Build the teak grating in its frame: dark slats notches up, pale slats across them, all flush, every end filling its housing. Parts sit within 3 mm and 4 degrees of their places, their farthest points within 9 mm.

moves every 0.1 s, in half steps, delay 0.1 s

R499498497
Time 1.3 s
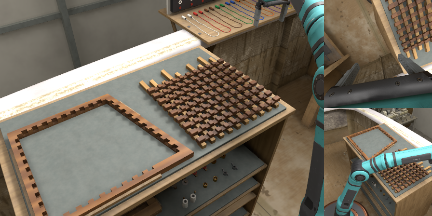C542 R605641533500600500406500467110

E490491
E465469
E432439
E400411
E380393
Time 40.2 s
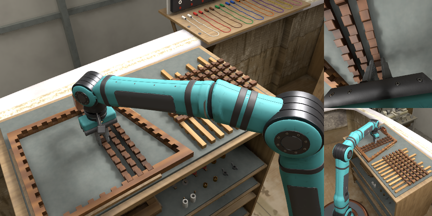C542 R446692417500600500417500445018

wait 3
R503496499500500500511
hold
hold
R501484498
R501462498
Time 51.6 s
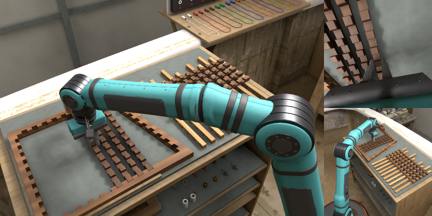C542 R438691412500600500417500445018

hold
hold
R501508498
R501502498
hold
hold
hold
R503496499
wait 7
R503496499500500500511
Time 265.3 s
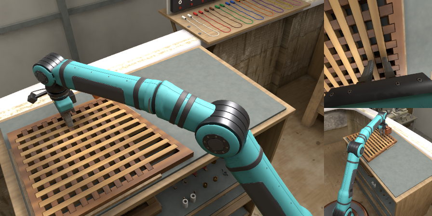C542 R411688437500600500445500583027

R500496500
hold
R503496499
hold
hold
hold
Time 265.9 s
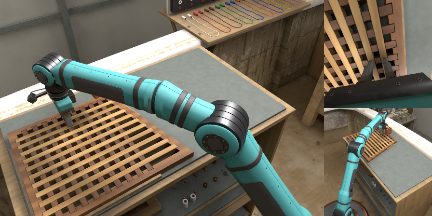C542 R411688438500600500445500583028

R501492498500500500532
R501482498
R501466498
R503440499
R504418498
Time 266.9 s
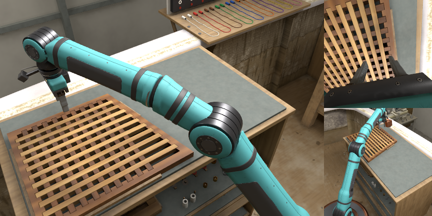C542 R411665438500600500445500583060

R504442498
R503468499
hold
hold
hold
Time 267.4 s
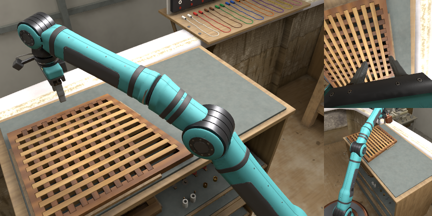C542 R411656438500600500445500583060

hold
hold
hold
hold
hold
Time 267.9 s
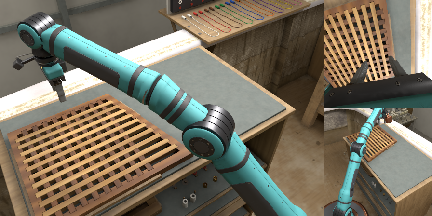C542 R411656438500600500445500583060

hold
hold
hold
hold
hold
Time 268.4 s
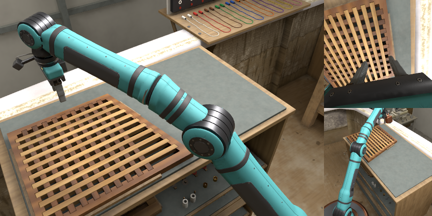C542 R411656438500600500445500583060

done
